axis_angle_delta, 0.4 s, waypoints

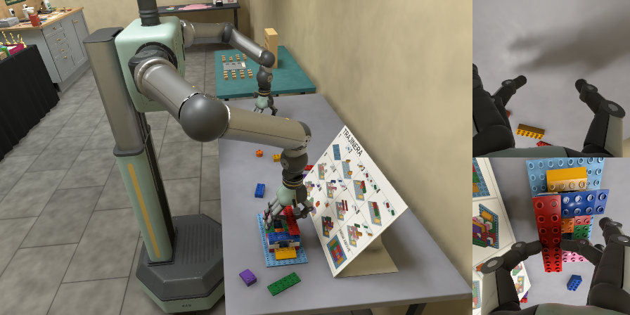R 454 -437 832, 0 -1 -100, -100 -1 0, 25, tips 0 -22 129, 23 77 145, 0 20 130, -23 77 145. L 475 259 820, 0 1 -100, 92 39 0, 76, tips 0 48 145, 23 -102 129, 0 -46 146, -23 -101 131. Base. Camera 273 -1119 1558, 3 82 -57, 100 -7 -6

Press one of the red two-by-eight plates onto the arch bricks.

right position: 0.0 0.1 -0.6; gripper: 1.0; thumb: 0.0 1.2 -0.7; index: 0.0 0.1 0.0; middle: 0.0 -1.8 -0.9; ring: 0.0 0.0 0.0
left position: 0.0 0.0 0.0; gripper: 7.6; thumb: 0.0 0.0 0.0; index: 0.0 0.1 0.1; middle: 0.0 0.0 0.0; ring: 0.0 -0.3 -0.3
base: 0.0 0.0 0.0
